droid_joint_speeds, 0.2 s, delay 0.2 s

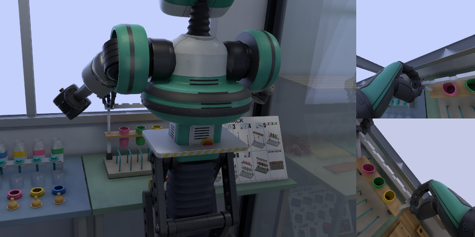R joints 51 35 -52 91 45 -68 22, 570 -126 291, 0 -1 -100, 94 35 0, 19, tips 15 31 124, 24 64 125, 6 66 125, -9 40 59, -21 40 54. L joints 45 29 -44 93 19 -88 58, 569 173 289, 0 -1 -100, -94 -35 0, 19, tips 16 -29 124, 24 -61 124, 7 -65 126, -10 -40 61, -21 -39 55. Torso joints 440. Base. Camera -945 391 724, 89 -33 -31, -32 -94 6

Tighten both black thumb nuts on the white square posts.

[-0.04, -0.22, -0.02, 0.06, -0.75, -0.57, 1.20, 0.95, 0.003, -0.006, 0.001, 0.000, 0.005, 0.002, 0.002, 0.005, 0.001, -0.002, 0.004, -0.005, 0.000, 0.000, 0.000, -0.03, 0.25, 0.07, 0.00, 0.71, 0.62, -1.16, 0.96, -0.001, 0.015, 0.008, 0.001, -0.008, 0.005, -0.002, -0.008, 0.007, 0.000, -0.002, -0.007, -0.001, -0.002, -0.005, 0.000, 0.000, 0.000, 0.00]
